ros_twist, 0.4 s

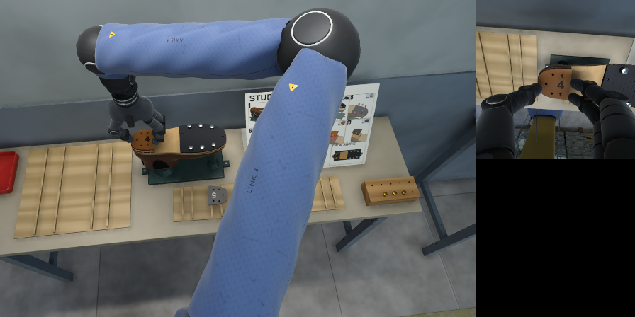R 745 -123 1020, -1 1 -100, 0 -100 -1, 49, tips 0 -36 177, 15 35 178, -15 36 178. Base. Camera 197 -319 1898, 45 -7 -89, -12 -99 2

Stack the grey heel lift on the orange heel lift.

twist: {linear: {x: 0.000, y: 0.000, z: 0.047}, angular: {x: 0.00, y: 0.00, z: 0.00}}
gripper: {position: 0.050}
thumb: {thumb_x: 0.000, thumb_y: 0.000, thumb_z: 0.000}
index: {index_x: 0.000, index_y: 0.000, index_z: 0.000}
middle: {middle_x: 0.000, middle_y: 0.000, middle_z: 0.000}
cmd_vel: {linear: {x: 0.000, y: 0.000}, angular: {z: 0.000}}
